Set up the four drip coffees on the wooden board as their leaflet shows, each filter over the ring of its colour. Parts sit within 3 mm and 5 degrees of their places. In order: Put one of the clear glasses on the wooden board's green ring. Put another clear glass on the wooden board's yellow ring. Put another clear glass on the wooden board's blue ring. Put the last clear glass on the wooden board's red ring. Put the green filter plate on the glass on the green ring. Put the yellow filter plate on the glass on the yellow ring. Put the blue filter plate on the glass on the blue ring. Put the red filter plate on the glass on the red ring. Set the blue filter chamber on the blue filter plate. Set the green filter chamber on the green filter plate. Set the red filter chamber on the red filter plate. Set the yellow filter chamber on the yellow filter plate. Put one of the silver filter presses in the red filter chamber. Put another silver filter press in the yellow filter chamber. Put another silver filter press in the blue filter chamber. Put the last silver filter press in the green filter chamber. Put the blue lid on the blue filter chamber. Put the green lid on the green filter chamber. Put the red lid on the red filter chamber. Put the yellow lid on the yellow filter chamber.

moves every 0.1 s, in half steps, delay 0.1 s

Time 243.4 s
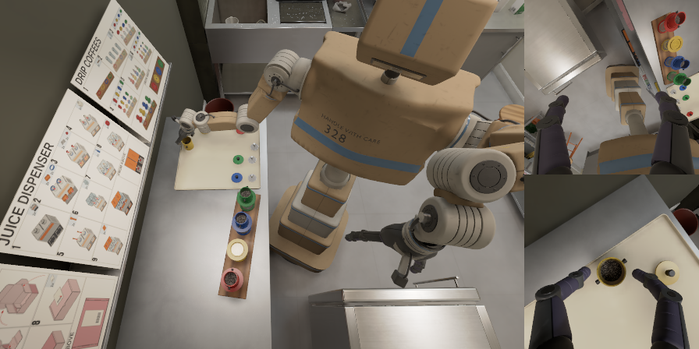C563 R402761442466591524558500582062t500460646i500539647e488694417 L569643277500600501412500547126t500575646i500426647e622571300

R502520501
R504518501
R504514499
R502508499
R502504501
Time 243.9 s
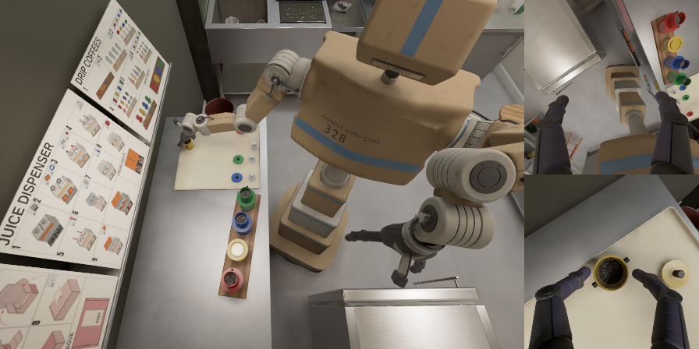C563 R402768442466591524558500582062t500460646i500539647e486693416 L569643277500600501412500547126t500575646i500426647e622571300

hold
hold
hold
Rt500505500i500495500
hold
Rt500505500i500495500
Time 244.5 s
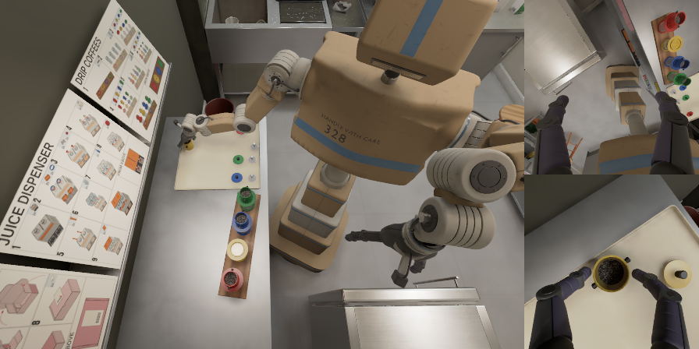C563 R402769442466591524558500582058t500463646i500537647e486693416 L569643277500600501412500547126t500575646i500426647e622571300

Rt500505500i500495500
Rt500505500i500495500
Rt500505500i500495500
Rt500502500i500497500
Rt500505499i500492498
Rt500508498i500486497
Rt500509498
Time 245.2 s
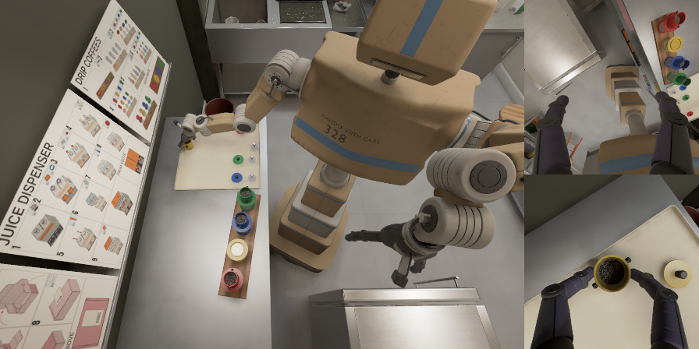C563 R402769442466591524558500582048t500468646i500533647e486693416 L569643277500600501412500547126t500575646i500426647e622571300

Rt500510498i500485497
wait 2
R502482499i500486497
R503468495500498500500
R503462481500488500500
R501460465501480502500
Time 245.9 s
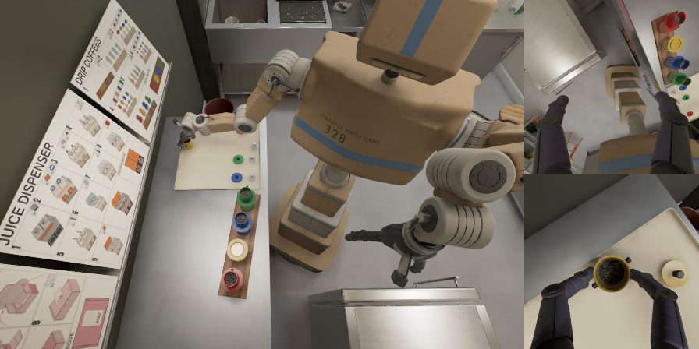C563 R402766441465591524557500582046t500469646i500532647e487693416 L569643277500600501412500547126t500575646i500426647e622571300

R501466448501472502500e523510500
R502474439500464500500
R503482435499462498500
R501484434500462500500
R502484431500462500500
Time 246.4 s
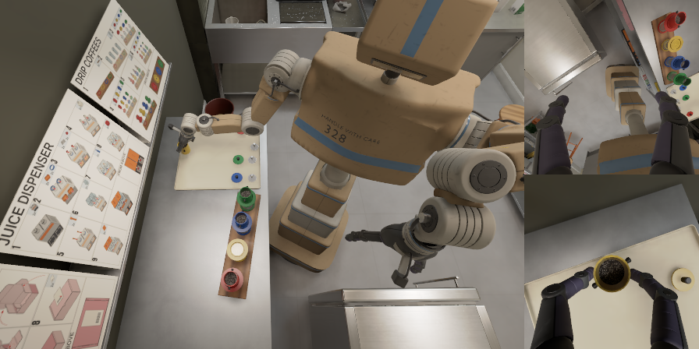C563 R402758427460591514532500595046t500469646i500532647e493696415 L569643277500600501412500547126t500575646i500426647e622571300

R502484431498462501500
R502486431498462501500
R502484431498462501500
R502484429498462501500
R503484427500464500500
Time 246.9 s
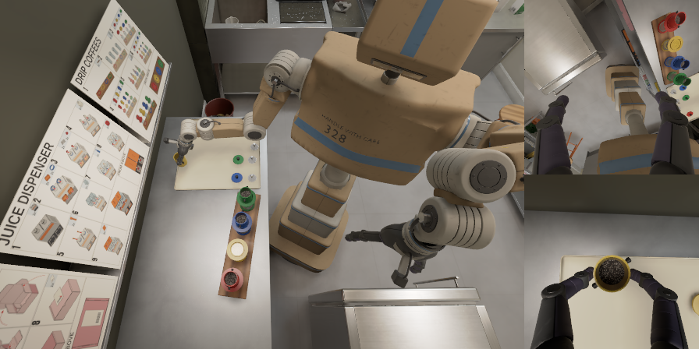C563 R402755407457590499496500600046t500469646i500532647e495697409 L569643277500600501412500547126t500575646i500426647e622571300

R503484425500464500500
R504484422498462501500
R506484422498462501500
R507482417498462501500e480490479
R509484419499462498500
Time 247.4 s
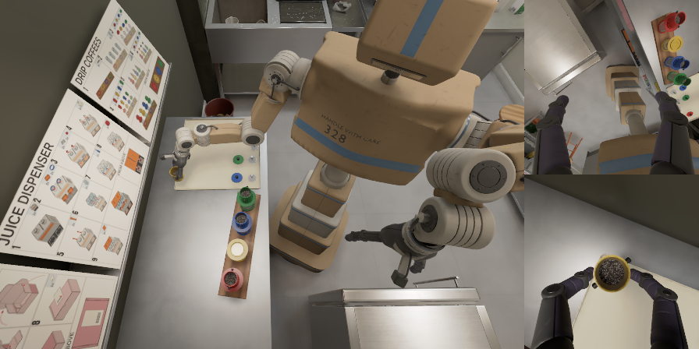C563 R402752385460590484461499592046t500469646i500532647e493696403 L569643277500600501412500547126t500575646i500426647e622571300

R511484416499462498500
R515484415498462501500
R518482414498462501500
R523482415500464500500
R526484412500462500500
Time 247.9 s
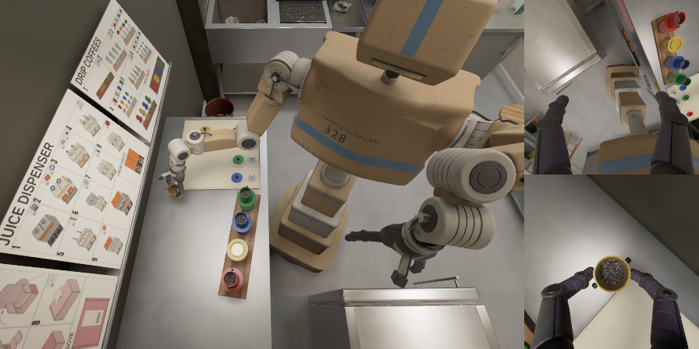C563 R405748361469590471431500573046t500469646i500532647e488693396 L569643277500600501412500547126t500575646i500426647e622571300

R531484413498462501500
R535482416498462499500
R542482418498462499500
R547484421500462500500
R552482424500462500500
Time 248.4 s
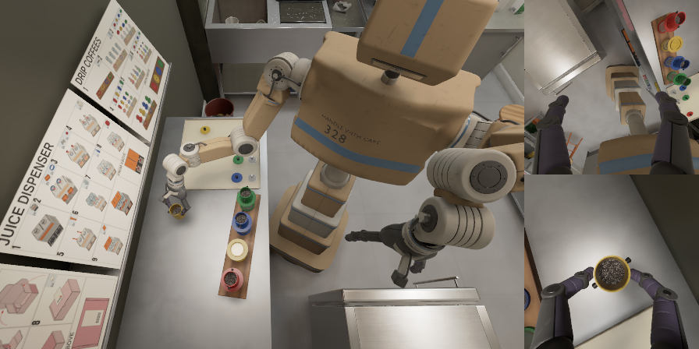C563 R414745337482591462410500543046t500469646i500532647e485689386 L569643277500600501412500547126t500575646i500426647e622571300

R556484429500464500500
R561484434498462501500
R564482439498462499500
R568482445499462498500
R570482450500462500500
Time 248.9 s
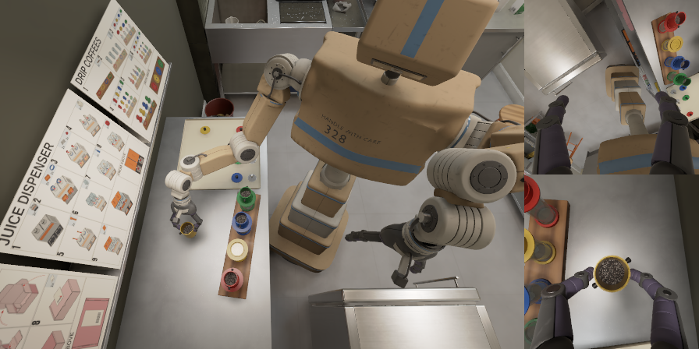C563 R430741317496590458400500508046t500469646i500532647e486686377 L569643277500600501412500547126t500575646i500426647e622571300

R575484455500462500500e505488474
R576484461499462498500
R579484469499462498500
R576484475499464498500
R578484481500462500500
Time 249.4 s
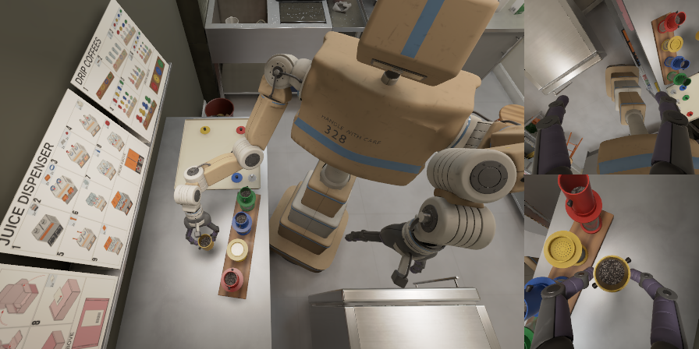C563 R449738305511591459404500473046t500469646i500532647e491684370 L569643277500600501412500547126t500575646i500426647e622571300

R579482485500462500500
R574486491499464498500
R567492495501468498500
R553496498502472499500
R544500501500478500500
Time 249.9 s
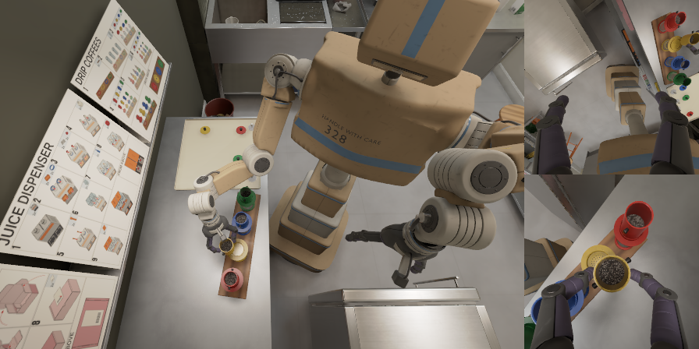C563 R470735301524591465418500442046t500469646i500532647e499682362 L569643277500600501412500547126t500575646i500426647e622571300

R530506502499486498500
R518510504499490498500
R509506504
hold
hold
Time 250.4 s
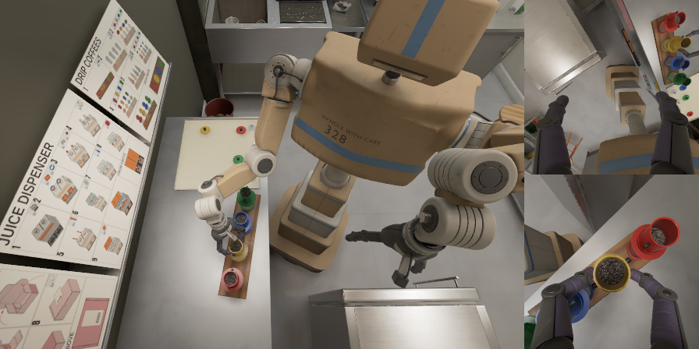C563 R477738300529590469427500432046t500469646i500532647e501683362 L569643277500600501412500547126t500575646i500426647e622571300

hold
hold
R501496504
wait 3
R503494503
hold
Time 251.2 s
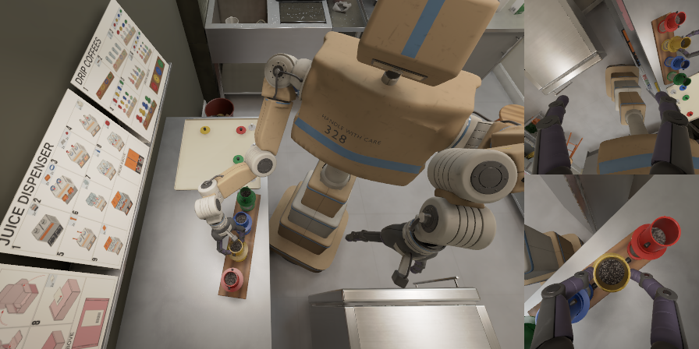C563 R477738301529590469427500432046t500469646i500532647e501683362 L569643277500600501412500547126t500575646i500426647e622571300

hold
hold
R501504504
R502514506501498502500
R502516506
R501514504
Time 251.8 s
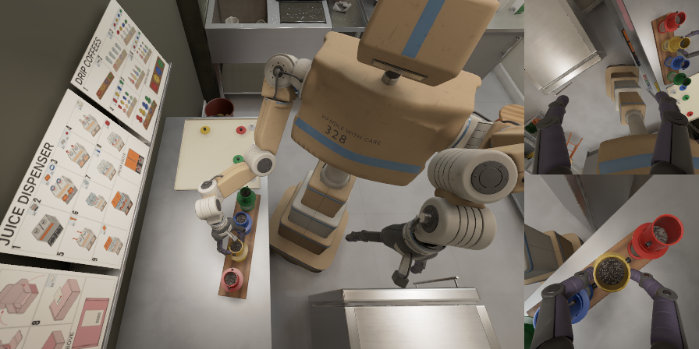C563 R476740301529591469427500431046t500469646i500532647e500683363 L569643277500600501412500547126t500575646i500426647e622571300

R503508503
R503502503500500500500
R502498501
hold
hold
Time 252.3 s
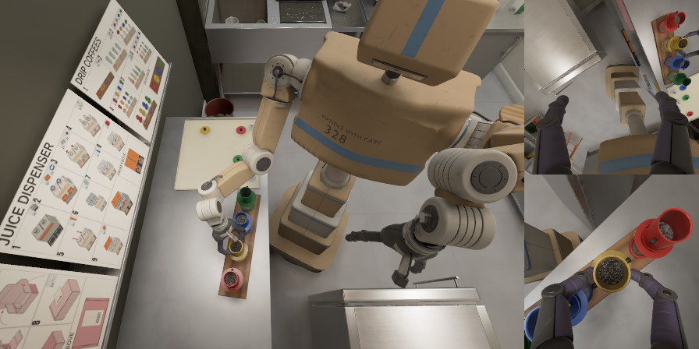C563 R476743301529591470427500431046t500469646i500532647e498684365 L569643277500600501412500547126t500575646i500426647e622571300

hold
Rt500505499i500493499
Rt500501500i500499500
Rt500498500i500502500
Rt500496500i500504500
Rt500492500i500507500
hold
Rt500496500i500503500
hold
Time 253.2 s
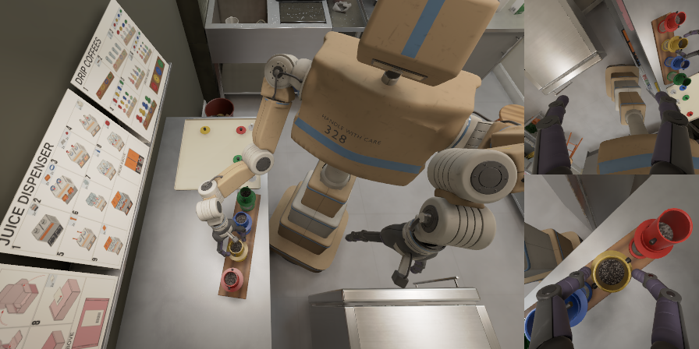C563 R476743301529591469427500431062t500460646i500539647e498684365 L569643277500600501412500547126t500575646i500426647e622571300

R503490503
R503478503
R502470501
R502468501
R503476503
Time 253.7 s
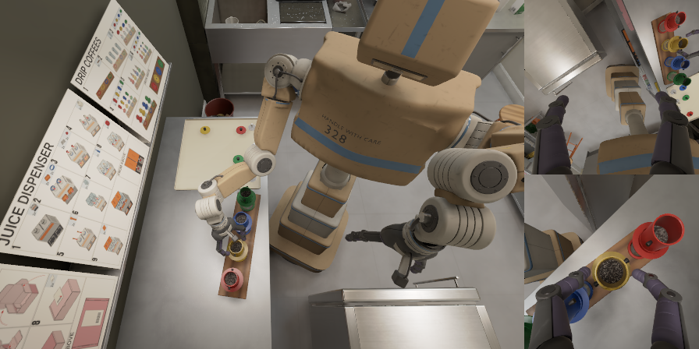C563 R476738301529591469427500431062t500460646i500539647e500683363 L569643277500600501412500547126t500575646i500426647e622571300

hold
hold
hold
hold
R502494501
hold
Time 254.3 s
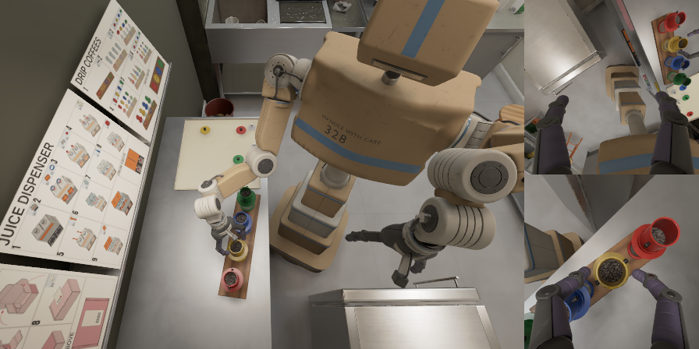C563 R476737301529591469427500431062t500460646i500539647e501682361 L569643277500600501412500547126t500575646i500426647e622571300

hold
hold
R496484507500502500500t500512500i500488500
R487470512500504500500e510490485
R464464514499508498500t500512500i500488500
R445464513499512498500t500509500i500491500
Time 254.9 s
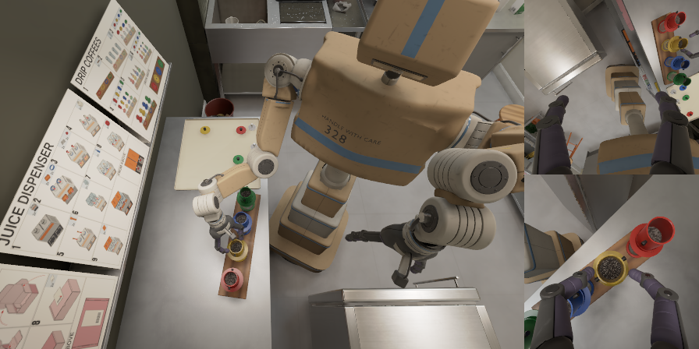C563 R475734302529591469426500432046t500469646i500531647e503681359 L569643277500600501412500547126t500575646i500426647e622571300

R440468514498512501500t500505499i500494499
R448476514498510501500t500505500i500495500
R465486516500508500500t500503499i500496499
R483492515500504500500t500506499i500492498
R494494510498502501500t500501500i500498500
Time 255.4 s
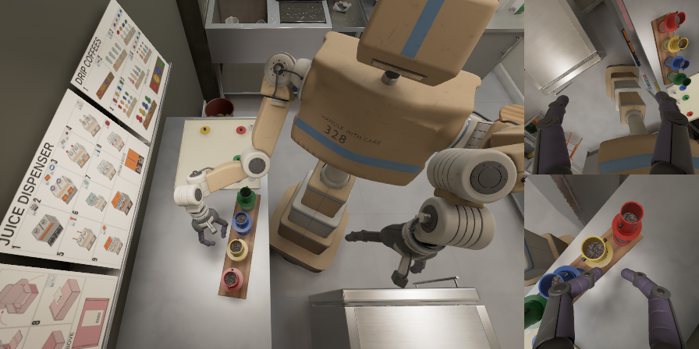C563 R461728305527590465420500440026t500479646i500521647e496677358 L569643277500600501412500547126t500575646i500426647e622571300

Rt500504499i500495499
Rt500499501i500502501
hold
Rt500498501 B500501499
B502507492
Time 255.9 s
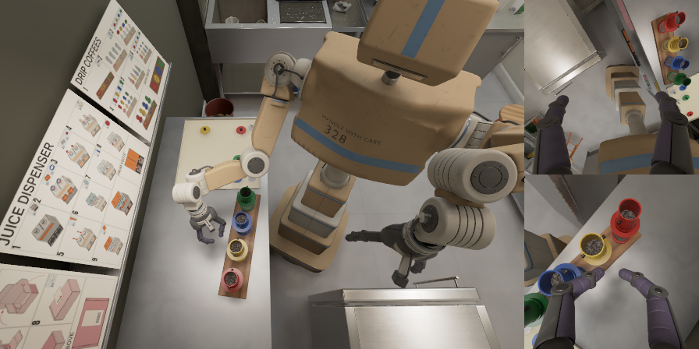C563 R459728306526590464420500441021t500481646i500519646e496677358 L569643277500600501412500547126t500575646i500426647e622571300

B505519478
B508532463
B511543450
B514550442
B516557434
